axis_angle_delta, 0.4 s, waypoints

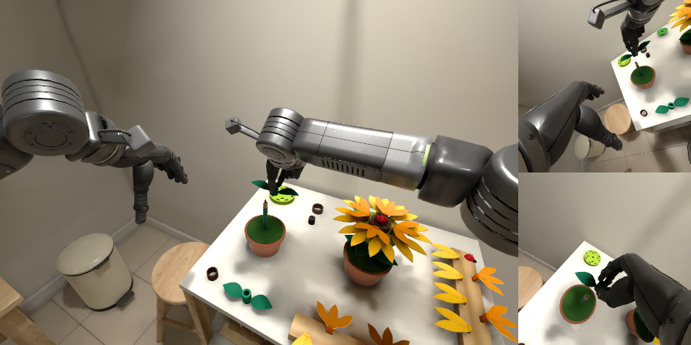R 587 73 1017, 4 17 -98, 97 -25 0, 12, tips 15 34 124, 24 61 125, 6 61 125, -10 42 56, -22 42 51. L 416 261 1095, 0 -1 -100, -99 17 0, 96, tips 15 12 123, 21 -106 124, 4 -106 125, -13 -107 122, -28 -104 102. Base. Head 11 32. Camera 107 19 1385, 81 16 -57, 18 -98 -1

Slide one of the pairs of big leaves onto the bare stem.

right position: -1.7 1.9 0.1; rotation: -0.22 0.07 0.97 0.7; gripper: 0.0; thumb: 0.1 0.6 -0.1; index: -0.1 -0.3 -0.1; middle: 0.0 -0.3 -0.1; ring: 0.0 0.0 0.0; little: 0.1 0.0 0.0
left position: 0.0 0.0 0.0
base: 0.0 0.0 0.0
